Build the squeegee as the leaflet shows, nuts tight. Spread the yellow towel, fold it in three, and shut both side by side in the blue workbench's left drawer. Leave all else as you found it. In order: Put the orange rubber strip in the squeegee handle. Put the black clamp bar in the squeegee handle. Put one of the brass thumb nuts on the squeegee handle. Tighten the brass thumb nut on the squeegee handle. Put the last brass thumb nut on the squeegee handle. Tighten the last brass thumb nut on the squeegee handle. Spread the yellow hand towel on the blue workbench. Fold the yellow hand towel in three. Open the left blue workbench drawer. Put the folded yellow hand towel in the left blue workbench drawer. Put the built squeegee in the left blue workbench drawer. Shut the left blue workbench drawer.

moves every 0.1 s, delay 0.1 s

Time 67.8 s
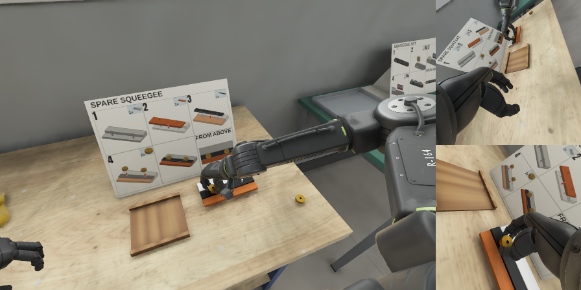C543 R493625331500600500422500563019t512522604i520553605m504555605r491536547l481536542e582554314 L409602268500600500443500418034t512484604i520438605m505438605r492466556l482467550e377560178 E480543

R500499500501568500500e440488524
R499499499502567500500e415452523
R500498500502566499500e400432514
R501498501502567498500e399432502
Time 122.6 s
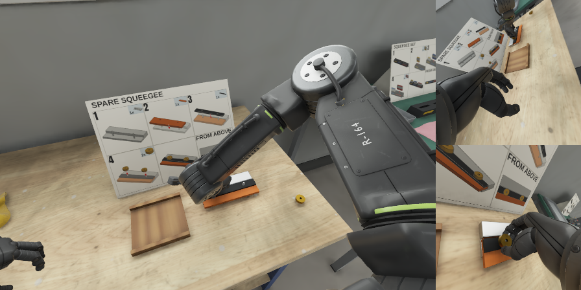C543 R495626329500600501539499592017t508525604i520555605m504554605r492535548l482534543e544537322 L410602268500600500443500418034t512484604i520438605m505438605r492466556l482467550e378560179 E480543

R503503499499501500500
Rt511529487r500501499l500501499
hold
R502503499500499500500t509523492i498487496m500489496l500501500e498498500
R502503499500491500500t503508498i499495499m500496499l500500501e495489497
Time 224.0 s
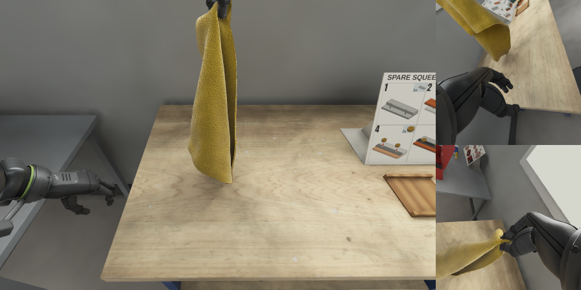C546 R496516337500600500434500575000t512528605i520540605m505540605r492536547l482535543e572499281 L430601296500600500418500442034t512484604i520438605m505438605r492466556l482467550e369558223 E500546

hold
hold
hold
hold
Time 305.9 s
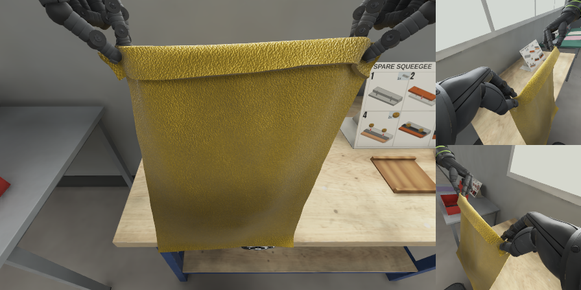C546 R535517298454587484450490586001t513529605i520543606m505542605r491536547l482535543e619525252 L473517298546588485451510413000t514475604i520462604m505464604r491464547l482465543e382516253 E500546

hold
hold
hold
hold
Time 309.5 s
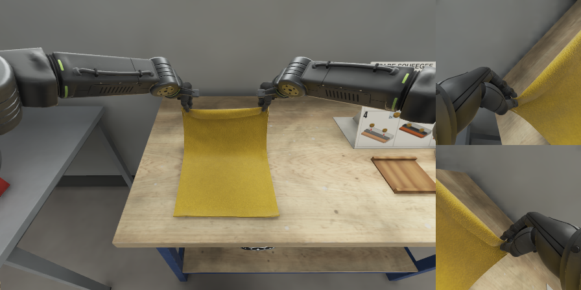C546 R534596383496599513483486598001t512529605i520542606m505542606r491536547l482535543e586539296 L472596383503599513485514402000t513475604i520463604m505464604r491464547l482465543e420532298 E500546

R500536523502503499500 L500537523502497501500
R500531519 L500531519
R499522512 L500521512501498500500
R500512506
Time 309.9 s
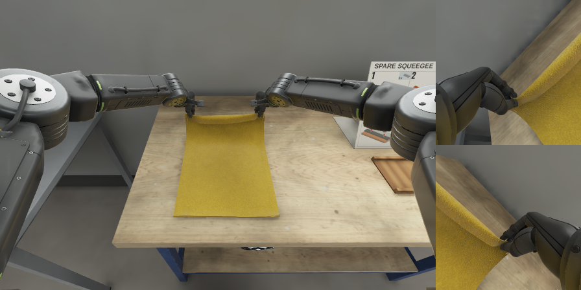C546 R534608392497599514487485598001t512529605i520542606m505542606r491536547l482535543e577547300 L472608391501599514488514402000t513475604i520463604m505464604r491464547l482465543e428543302 E500546

L500504501
hold
hold
hold
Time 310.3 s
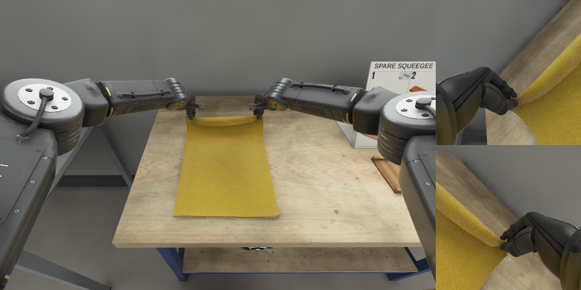C546 R534611394498599515487485598001t512529605i520542606m505542606r491536547l482535543e575549301 L472611393502599515489515402000t513475604i520463604m505464604r491464547l482465543e430546303 E500546

hold
R500498485496500499500 L499498485497500500500
R500497471492500499500 L499497471492500501500
R500497457487500498500e517483492 L499497456488500502500
R500499449484500498500 L500499448485500502500e478488493
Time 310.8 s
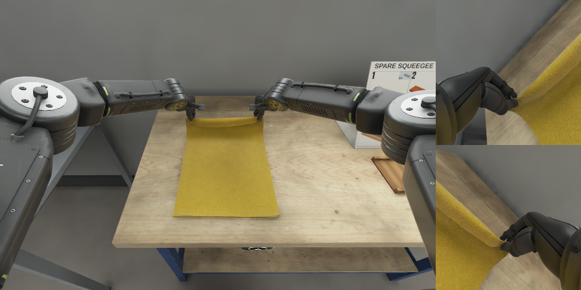C546 R534611390498599512487488598001t512529605i520542606m505542606r491536547l482535543e577548300 L472612390501599512489512401000t513475604i520463604m505464604r491464547l482465543e428544302 E500546

R500504446482500498500 L499505446482500502500e480492493
R500510448481500498500i494482491 L499510448480500502500e486496495
R500515452480500498500 L500515453480500502500
R500518458480500497500 L501517457480500502500
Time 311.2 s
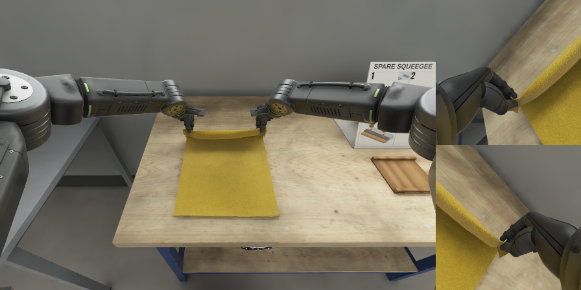C546 R534612376500600497487503599001t512529605i520542605m505542606r491536547l482535543e583543298 L472612376500600497489497401000t513475604i519463604m505464604r491464547l482465543e421541300 E500546

R500520464481500497500 L500519464481500502500
R499521472482500498500 L500521471482501502500
R499522483486500499500 L500522483486501502500
R499522494491500499500 L500522494
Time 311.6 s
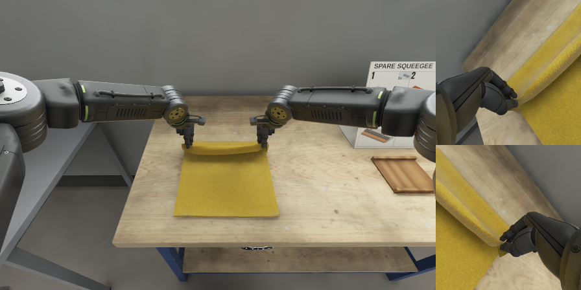C546 R534619361503596474488526596001t511528605i520541605m505542605r491536547l482535543e584544297 L472619361497597474489474404000t513476604i519463604m505464604r491464547l482465543e420542300 E500546

R500520502 L500520503495500501500
R500517506 L500517507
R500511506 L500512505
hold
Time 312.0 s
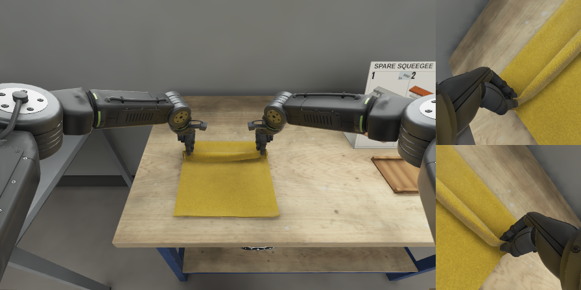C546 R534626361504594466488534593001t511528605i520541605m505542605r491536547l482535543e581549299 L472626360496594466489466407000t513476604i519463604m505464604r491464547l482465543e423547301 E500546

hold
L499500499501500500500
hold
hold
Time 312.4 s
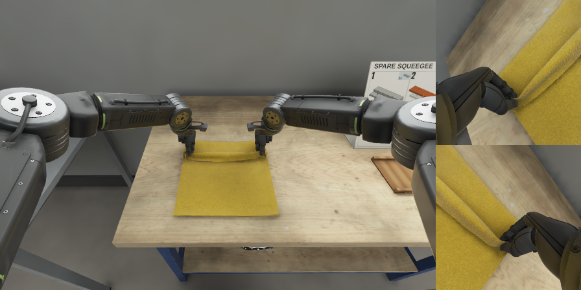C546 R534627362504594466488534593001t511528605i520541605m505542605r491536547l482535543e580550300 L472627361496594466489466407000t513476604i519463604m505464604r491464547l482465543e424549302 E500546

hold
R501500496505500500500t505531485i495486493m499488492 L499499495506500499500t503471488i496510495m498509494r500500501l500500501
R501500493511500501500t503515494i499500499m500501497r501498502l501499503 L499500491511500499500t501485495i500496500m500495499r501502502l501501503e489489496
R502501491516500502500t501495499i501517501m500517500r500499504l501498506 L499501489516500498500t500503500i502479503m501477503r500501504l501502506
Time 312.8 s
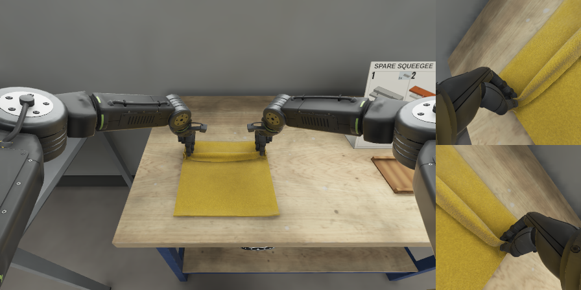C546 R535628361504595469488531594001t512528605i520541605m505542605r491536547l482535543e581550299 L472627361496595469489469406000t513476604i519463604m505464604r491464547l482465543e424548301 E500546

R501501491518500503500t501486500i500519501m500520500r500498507l500499504 L500502489517500498500t499510501i501477502m501476502r500502507l500501504e484494494
R500502491518500503500t501482500i499519499m500519500r500499506e516497492 L501502490518500497500t498513501i500479499m499479500e483504494
R499502492517499503500t500487500i499513498m500511500l500500501 L501502492517500497500i499484498m499486499l500500501e483508494
R499501491516499502500t500496500i499509498 L500501492516500497500t500503500i499488498m499490499l500500501e483511494
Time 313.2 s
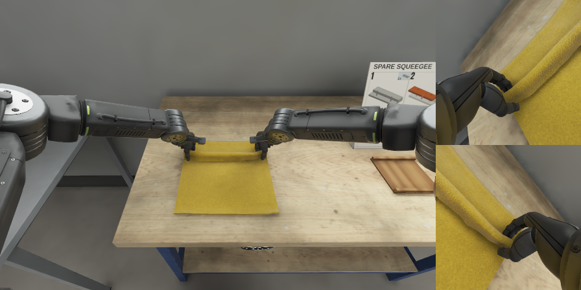C546 R535628360502599488488512599032t513516604i520561606m505562605r492533554l482534547e587548297 L472628359498599488489488401031t512484605i520441605m505440605r491467554l482467548e418546300 E500546

R498499490515500502500i499506499l500500501 L500499491515500498500i499492499r500500501e485508494
R499498490513500502500i500501500l500500501 L501498490513500498500i500497500l500500501
R499498491511500502500i500498501l500500501 L501497491511500499500i501503501m500499500
R499498492508500501500i501496501m500498500r500500501 L501498491508501499500i501505501m501503501l501500501
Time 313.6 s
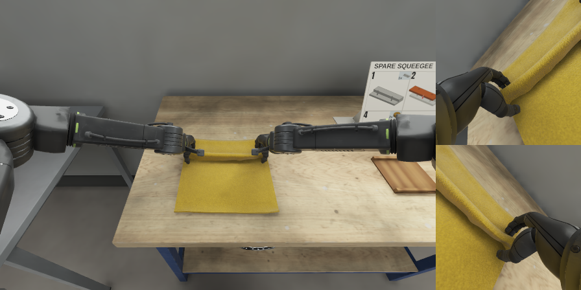C546 R535628358499600505487495599039t513515604i519567604m505566605r492533555l482533549e592549293 L472628357500600505489505401041t513485605i519431604m505432605r491467555l481467549e413548298 E500546

R499497493506500501500 L500498493506500499500m501504501
R499496493 L500497493
R500494493501500500500 L500494494m500502500
R500486492499500500500 L500486493499500500500
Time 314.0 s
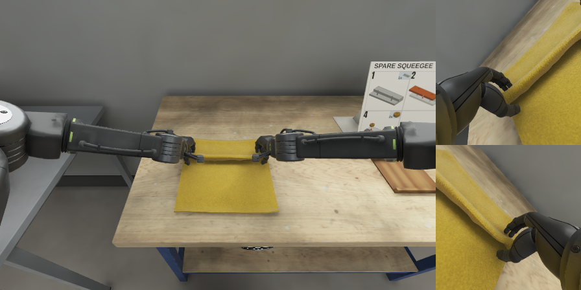C546 R534627356498599511487489599036t513515604i520564605m505564605r492533556l482533549e595551291 L472627355501599511489511401037t513485605i520436605m506436605r491467555l482467550e410549297 E500546

R499478491497500500500e503482497 L500477491497500500500
R499470488495500499500 L500470487495500501500
R500467485494500499500l500500501 L500467485494500501500
R500475487495500499500 L500475487e497480496
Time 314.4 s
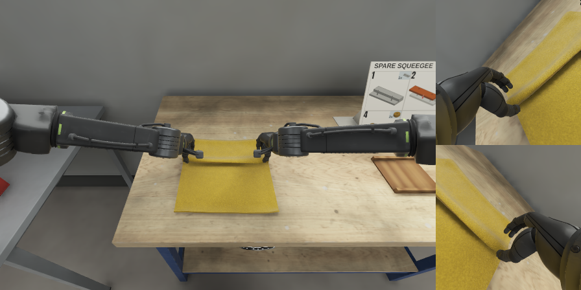C546 R534620353499600508487492599036t513515604i520563605m505564605r492533556l482533549e596547290 L473620352501600508489508401036t513485605i520436605m505436605r491467555l482467550e408545295 E500546

Le499488498
Rl501499500 L500495497498500500500
hold
hold
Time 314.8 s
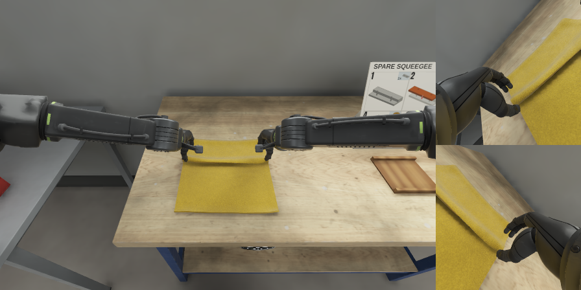C546 R534616351499600505487495599036t513515604i520563605m505564605r492533556l482533550e598543289 L473616350500600505489505401036t513485605i520436605m505436605r491467555l482467550e407541295 E500546

R499499499
hold
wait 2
R499499500
hold
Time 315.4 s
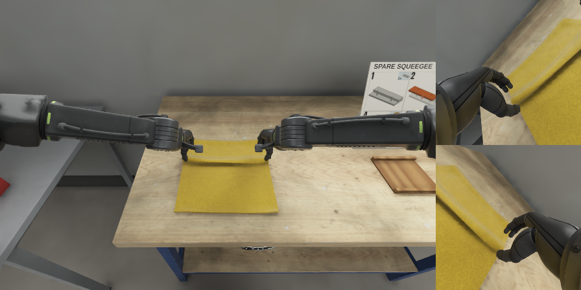C546 R534616351499600504487496599036t513515604i520563605m505564605r492533556l482532550e597543289 L473616350500600504489504401036t513485605i520436605m505436605r491467555l482467550e407541294 E500546

hold
hold
R501500486500499500500t500497500i500503500m500503500 L499500486500501500500t500503500i500497500m500497500
R502501472499498500500 L497501473500502500500
R504503455499497500500e519502484 L496502456500504500500e484500490
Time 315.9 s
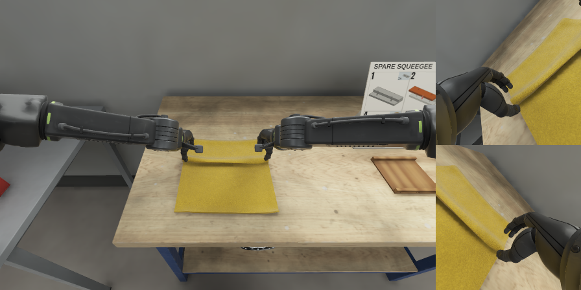C546 R534616350499600504487496599037t513514604i520564605m505564605r492533556l482532550e598543289 L473616349500600504489504401037t513485605i520436605m506436605r491467555l482467550e407541294 E500546

R505503444499496500500e522503480 L495503445499504500500e482500488
R505504438499495500500e524504477 L495504439499505500500e480501487
R505504437499495500500e523506477 L495505438498504500500e481504487
R505505443498496500500 L495504444498504500500e485505489
